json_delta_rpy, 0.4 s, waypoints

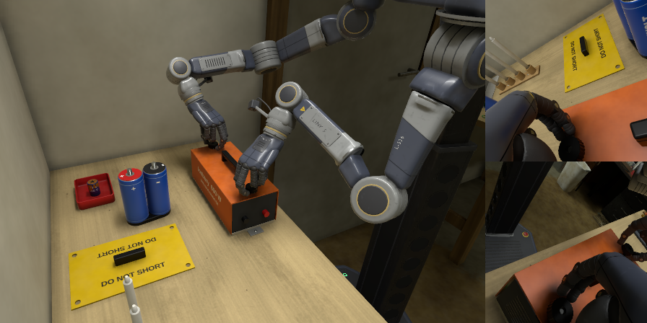R 499 -186 129, 0 0 -100, -71 70 0, 36, tips 15 21 124, 23 72 126, 6 72 126, -10 41 66, -21 39 59. L 421 58 128, 0 0 -100, -82 -58 0, 35, tips 16 -22 124, 24 -71 125, 7 -72 125, -10 -40 66, -22 -39 59. Base. Camera 566 731 611, -15 -84 -51, -99 16 3

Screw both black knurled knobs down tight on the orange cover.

{"right": {"position": {"x": 0.0, "y": 0.1, "z": -0.1}, "grip": 0.26, "thumb": {"thumb_x": 0.0, "thumb_y": 5.0, "thumb_z": 0.0}, "index": {"index_x": 0.0, "index_y": -6.0, "index_z": 0.0}, "middle": {"middle_x": 0.0, "middle_y": -6.0, "middle_z": 0.0}, "ring": {"ring_x": 0.0, "ring_y": -0.1, "ring_z": -0.3}, "little": {"little_x": -0.5, "little_y": 0.1, "little_z": -0.7}}, "left": {"position": {"x": -0.1, "y": 0.2, "z": -1.0}, "grip": 0.28, "thumb": {"thumb_x": -1.0, "thumb_y": -4.0, "thumb_z": 0.0}, "index": {"index_x": 0.0, "index_y": 4.0, "index_z": 0.0}, "middle": {"middle_x": 0.0, "middle_y": 5.0, "middle_z": 0.0}, "ring": {"ring_x": -0.1, "ring_y": 0.0, "ring_z": -0.4}, "little": {"little_x": 0.7, "little_y": 0.0, "little_z": -0.7}}, "base": {"forward": -0.1, "left": 0.0, "turn_left": 0.0}}
